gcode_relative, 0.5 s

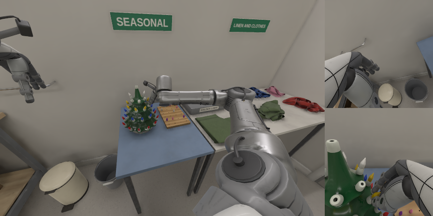R 675 -377 222, 34 29 -89, 67 -74 2, 5, tips 17 40 134, 26 63 136, 7 59 134, -11 46 62. L 628 72 444, 0 0 -100, -100 0 0, 104, tips 9 10 133, 25 -112 135, 6 -113 135, -11 -113 131. Base. Head -37 33. Camera 127 -56 589, 66 -51 -55, -61 -80 0

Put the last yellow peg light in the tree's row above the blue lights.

T1 G91 G1 X1.5 Y2.2 Z-7.0 A0.0 B0.0 C0.0 S6.3
T1 M100 (thumb) 0.9 -5.7 1.3
T1 M100 (index) 1.1 4.9 1.3
T1 M100 (middle) -1.2 0.6 0.3
